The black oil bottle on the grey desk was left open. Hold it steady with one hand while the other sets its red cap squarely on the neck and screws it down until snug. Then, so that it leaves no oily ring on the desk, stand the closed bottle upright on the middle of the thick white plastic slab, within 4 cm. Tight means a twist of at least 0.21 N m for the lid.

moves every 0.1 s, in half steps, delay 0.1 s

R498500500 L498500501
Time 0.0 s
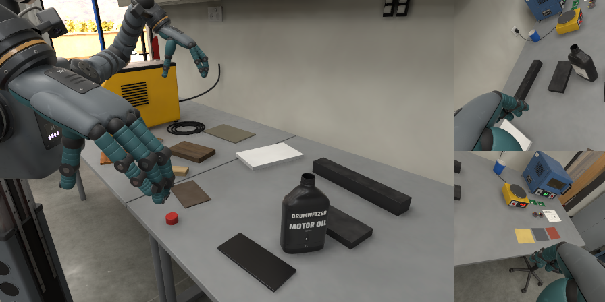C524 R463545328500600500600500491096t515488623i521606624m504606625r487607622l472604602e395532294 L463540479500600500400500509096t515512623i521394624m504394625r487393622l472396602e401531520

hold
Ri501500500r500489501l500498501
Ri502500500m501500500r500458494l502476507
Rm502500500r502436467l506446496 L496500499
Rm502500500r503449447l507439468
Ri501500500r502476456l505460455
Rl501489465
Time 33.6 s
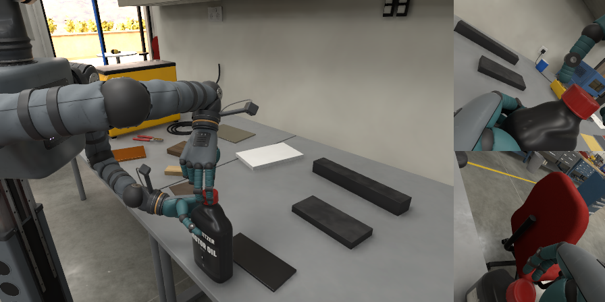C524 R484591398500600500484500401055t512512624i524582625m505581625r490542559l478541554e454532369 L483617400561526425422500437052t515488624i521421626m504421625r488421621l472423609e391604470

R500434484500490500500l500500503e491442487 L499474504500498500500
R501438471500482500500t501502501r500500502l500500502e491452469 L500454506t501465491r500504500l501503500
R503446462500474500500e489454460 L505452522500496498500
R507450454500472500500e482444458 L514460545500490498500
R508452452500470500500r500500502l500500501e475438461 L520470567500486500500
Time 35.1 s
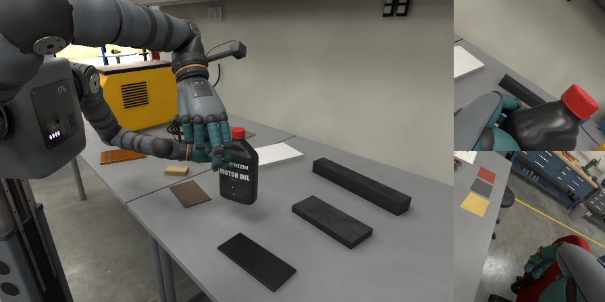C524 R489559376500600500534500406058t515510625i524583625m506583625r490540566l478540559e441501346 L501599456582526450448500415052t515487624i520421626m504421625r487421621l472423609e394593494

L529484590500482500500e508492510
L528480592500480498500e511496505
L528480592500480498500
L528482592502482500500
L528482592502482500500e526480521
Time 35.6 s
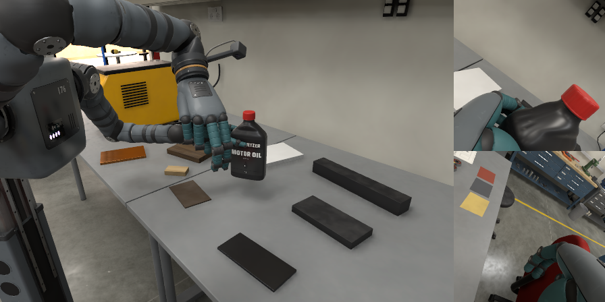C524 R489559376500600500534500406058t515510625i524583625m506583625r490540566l478540559e442501346 L510595482590526465463500407052t515487624i520421626m504421625r487421621l472423609e395590497

L528482592500482500500e528480519
L528482592500482500500e531482516
L529480590500482500500e534482513
L529480590500482500500e536482511
L528480592500482498500e539482508
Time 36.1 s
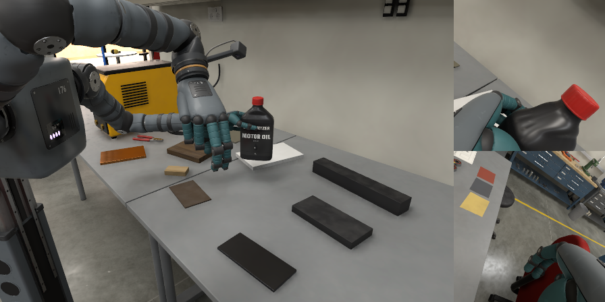C524 R489559377500600500534500406058t515510625i524583625m506583625r490540566l478540559e441501346 L519590509594526480479500402052t515487624i520421626m504421625r487421621l472423609e402585503

L528480592500482498500e542482504
L528482592502482500500e547482502
L527482589502482500500e552482499
L527482589500482500500e557480496
L529480590500482500500e565478489
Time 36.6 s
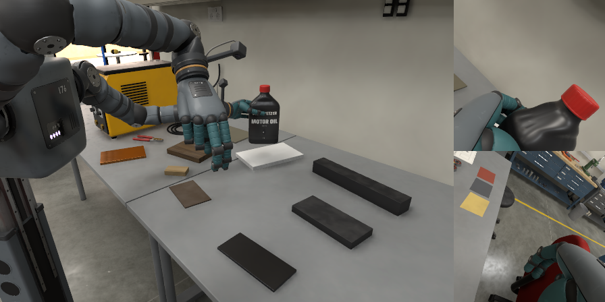C524 R489559377500600500534500406058t515510625i524583625m506583625r490540566l478540559e441501346 L528586536597526496496500400052t515487624i520421626m504421625r487421621l472423609e413579504

L527480587500482500500e570474485
L526482585500482500500e578466478
L522484569502486500500
L515488545502490500500
L507492520
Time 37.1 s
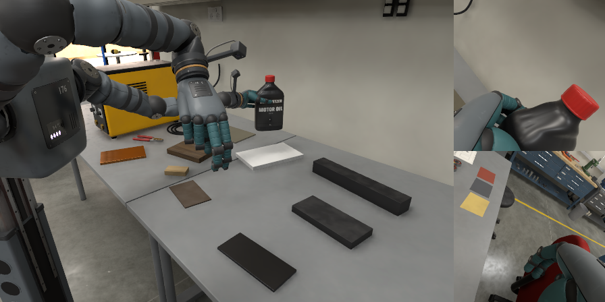C524 R489559377500600500534500406058t515510625i524583625m506583625r490540566l478540559e441501345 L536582560596525510511500401052t515487624i520421626m504421625r487421621l472423609e431571501

hold
L495494497500498500500
hold
hold
hold
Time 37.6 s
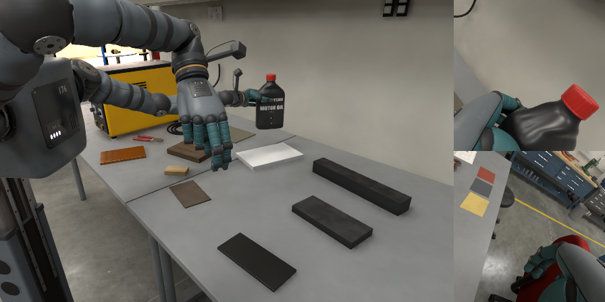C524 R489559376500600500534500406058t515510625i524583625m506583625r490540566l478540559e441501345 L537582562596526512512500401052t515487624i520421626m504421625r487421621l472423609e435568499

hold
R497500497
R497500495
hold
R497500497
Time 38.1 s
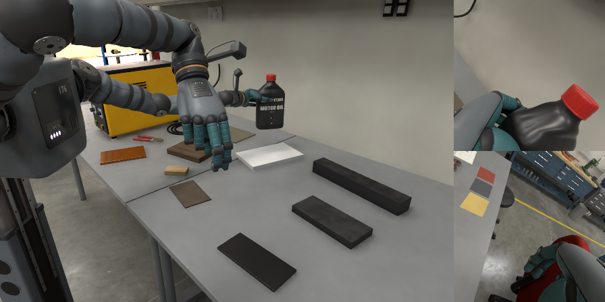C524 R489559376500600500534500406058t515510625i524583625m506583625r490540566l478540559e441501345 L537582562596526512513500401052t515487624i520421626m504421625r487421621l472423609e435568499

hold
L495496497
R497502497 L495498497
R497512497e504514507 L495508495e507506498
R497526497e502530507 L495522495e507522498
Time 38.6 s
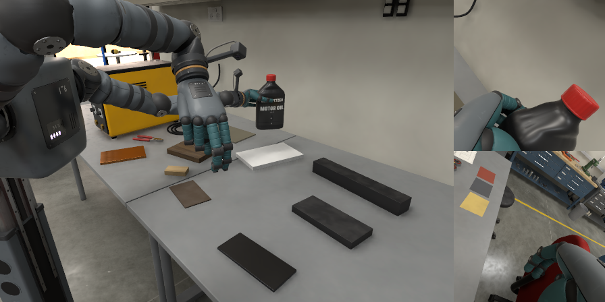C524 R489560376500600500534500406058t515510625i524583625m506583625r490540566l478540559e441501345 L537582562596526512513500401052t515487624i520421626m504421625r487421621l472423609e435568499

R496538499e504542507 L495534497e507534496
R496548499e507546506 L497544497e510538492
R497548497e505546505 L497544497e510538492
R499542498e505546505 L495538497e507538496
R497538497e505544505 L493532496e505538497
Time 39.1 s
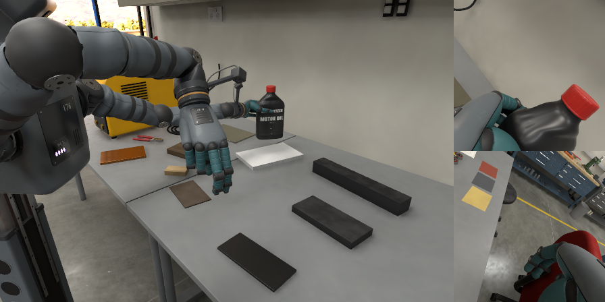C524 R489572376500600500534500406058t515510625i524583625m506583625r490540566l478540559e442511345 L537594562596526512512500401052t515487624i520421626m504421625r487421621l472423609e436578498

R497538497e505542505 L493534496e505536497
R497536497e502540507 L495534497e507534498
R497538497e502542507 L495534497e507536498
R497538497e503542505 L495532497e507536498
R497534497e503542505 L495530497e505534497
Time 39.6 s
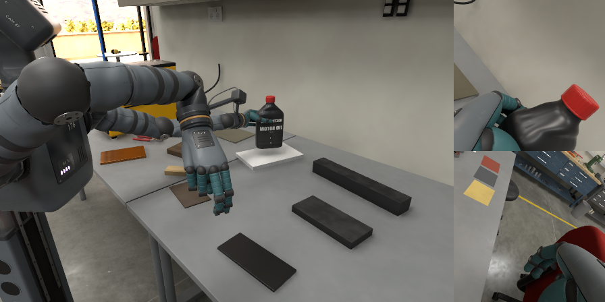C524 R489583376500600500534500406058t515510625i524583625m506583625r490540566l478540559e442522345 L537605562596526512513500401052t515487624i520421626m504421625r487421621l472423609e436589499

R497522497e500536506 L495518497e504530501
L495504497
hold
hold
hold
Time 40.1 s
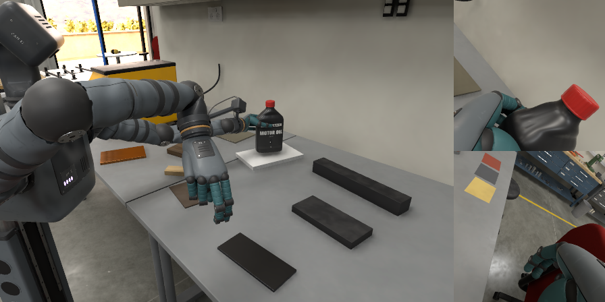C524 R489587376500600500534500406058t515510625i524583625m506583625r490540566l478540559e441528345 L537609562596526512512500401052t515487624i520421626m504421625r487421621l472423609e435596499

R498502500
hold
L497498497
L495502497
L495506495
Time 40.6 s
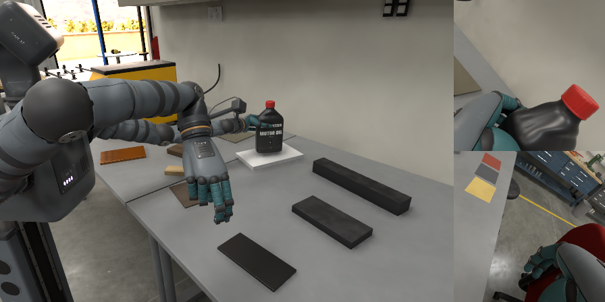C524 R489587376500600500534500406058t515510625i524583625m506583625r490540566l478540559e441528345 L537610562596526512513500401052t515487624i520421626m504421625r487421621l472423609e436596499

L495510495
L495510497
L494508499500500500500t500475496i501513498m500507499r500503500l500503501
L497506497t500493500i500504500m500502500r500501500l500501500
L495506497t500501500i500499500m500499500r500499500l500499500
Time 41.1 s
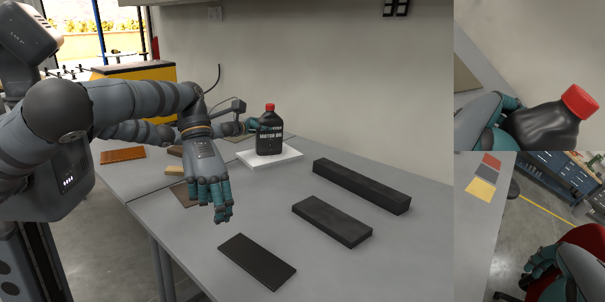C524 R489587376500600500534500406058t515510625i524583625m506583625r490540566l478540559e441528345 L537613562596525512512500401052t515488624i521421626m504421625r487421621l472423609e436596498

Lt500501500i499498500m500498500r500498500l500498499
Lt500501500i499497500m500497500r500497500l500497500
Lt499501500i500497500m500497500r500497500l500497500
L495498497t499505499i500494500m500494500r500494500l500492500
Lt499509500i500490500m500490500r500489500l501490500
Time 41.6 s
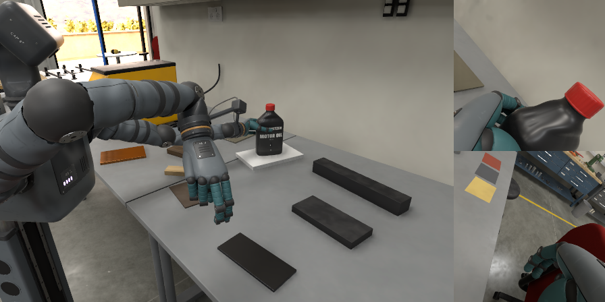C524 R489587376500600500534500406058t515510625i524583625m506583625r490540566l478540559e441528345 L537614562596526512512500401059t515491624i520417626m504417625r487418621l472419609e437596497

Lt500512500i500486500m500485500r500486500l501488498
Lt500512500i500489500m500487500r500488500l500487496
Lt500507500i501493500r500492500
hold
L495494497
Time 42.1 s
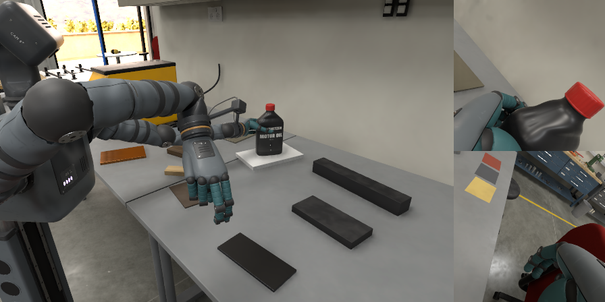C524 R489587376500600500534500406058t515510625i524583625m506583625r490540566l478540559e441528345 L537614562596526512512500401091t515506624i521401626m504401625r487401622l472401605e437596497

L493494496t500499500
L483494496
L470496495
L454494493
L439490489
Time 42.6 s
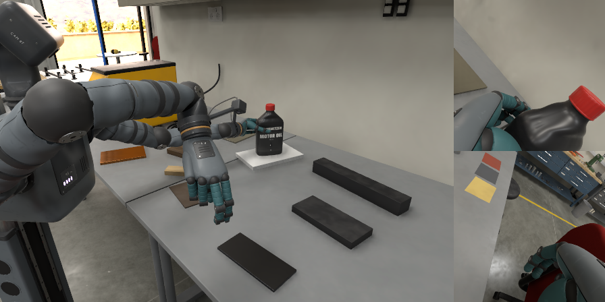C524 R489587376500600500534500406058t515510625i524583625m506583625r490540566l478540559e441528345 L533614561596526512513500401090t515505624i521401626m504400625r487401622l472400605e432599499

L425482487
L417476485
L415474485
L419474486e417500520
L437478488
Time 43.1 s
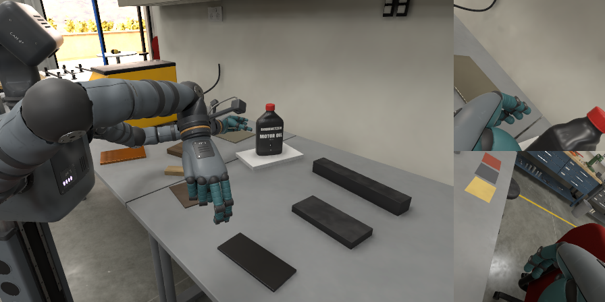C524 R489587376500600500534500406058t515510625i524583625m506583625r490540566l478540559e441528345 L512609558596526512513500401090t515506624i521401626m504400625r487401622l472400605e407602510

L458486494
L480492497
hold
hold
L496498499
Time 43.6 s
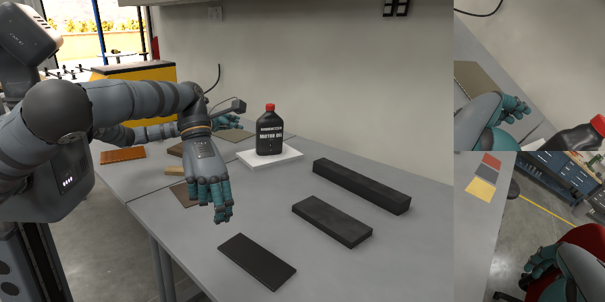C524 R489587376500600500534500406058t515510625i524583625m506583625r490540566l478540559e441529345 L505606556596526512512500401090t515506624i521401626m504400625r487401622l472400605e397602511

hold
hold
hold
hold
hold
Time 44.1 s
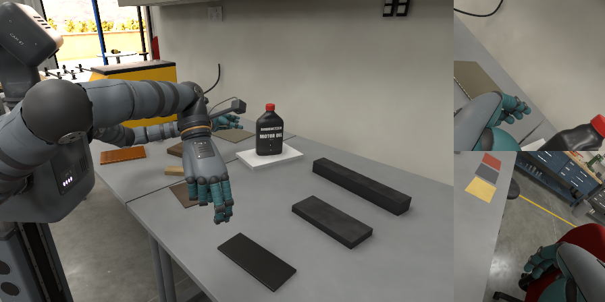C524 R489587376500600500534500406058t515510625i524583625m506583625r490540566l478540559e441529346 L505606556596526512512500401090t515506624i521401626m504400625r487401622l472400605e397602511

done
